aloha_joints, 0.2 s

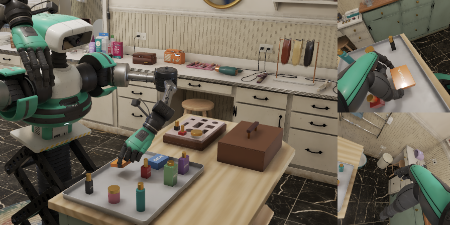R joints 134 62 -71 90 -98 111 -145, 465 -355 429, 0 0 -100, 98 -21 0, 96, tips 15 -12 123, 21 106 124, 4 106 125, -13 107 122, -28 104 102. L joints 99 33 -95 91 127 -60 -25, 443 -27 63, -40 -8 -91, -18 98 0, 37, tips 15 -11 124, 15 -82 125, 6 -44 65, -10 -41 58, -21 -40 53. Torso joints 210. Base. Camera 1370 -953 691, -59 74 -32, 78 63 1
[1.721, 0.574, -1.653, 1.585, 2.208, -1.039, -0.443, 0.39, 0.015, -0.011, 0.124, 0.015, -0.082, 0.125, 0.006, -0.044, 0.065, -0.010, -0.041, 0.058, -0.021, -0.040, 0.053, 2.346, 1.081, -1.243, 1.566, -1.704, 1.933, -2.531, 1.00, 0.015, -0.012, 0.123, 0.021, 0.106, 0.124, 0.004, 0.106, 0.125, -0.013, 0.107, 0.122, -0.028, 0.104, 0.102, 0.210, 0.000, 0.000, 0.000]

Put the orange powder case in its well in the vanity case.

[1.804, 0.725, -1.654, 1.705, 2.154, -1.048, -0.473, 0.23, 0.016, -0.027, 0.122, 0.017, -0.066, 0.123, 0.006, -0.045, 0.063, -0.010, -0.041, 0.057, -0.021, -0.041, 0.052, 2.347, 1.080, -1.243, 1.564, -1.705, 1.933, -2.532, 1.00, 0.015, -0.012, 0.123, 0.021, 0.106, 0.124, 0.004, 0.106, 0.125, -0.013, 0.107, 0.122, -0.028, 0.104, 0.102, 0.210, 0.000, 0.000, 0.000]
